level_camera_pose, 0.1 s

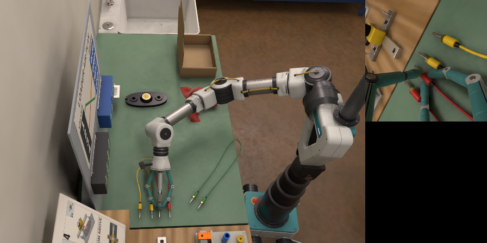R 5 1302 529, 2 66 -75, -2 75 66, 15, tips 0 -18 199, 11 4 199, -11 3 199. Camera 1314, 6 81 59, 100 -7 0
R501826382502566425498575566015t500500500i500500500m500500500

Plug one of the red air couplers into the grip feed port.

R501818383497566425502575566001i491502498m509502498
